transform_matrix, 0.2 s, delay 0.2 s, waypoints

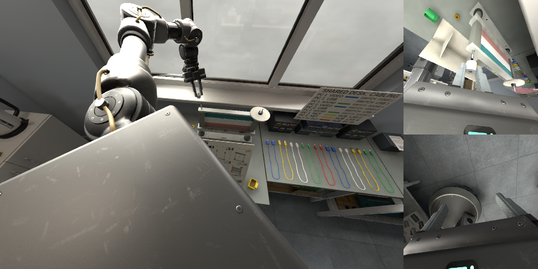R 59 -401 653, 0 0 -100, -71 -71 0, 110. L 419 556 1111, -9 -51 -85, 98 -18 0, 23. Base. Head 55 57. Camera 91 57 1608, 32 45 -83, 82 -58 0
right matrix: 0.708 -0.707 -0.005 0.059 -0.707 -0.708 -0.002 -0.401 -0.002 0.005 -1.000 0.653; gripper: 0.110
left matrix: 0.151 0.984 -0.093 0.419 0.840 -0.177 -0.512 0.556 -0.521 0.000 -0.854 1.111; gripper: 0.023
base: 0.000 0.000 0.000
head: 0.957 0.988

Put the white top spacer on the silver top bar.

right matrix: 0.711 -0.703 -0.005 0.059 -0.703 -0.711 -0.004 -0.402 -0.001 0.006 -1.000 0.654
left matrix: 0.160 0.982 -0.100 0.417 0.835 -0.189 -0.517 0.526 -0.526 -0.001 -0.850 1.107; gripper: 0.000
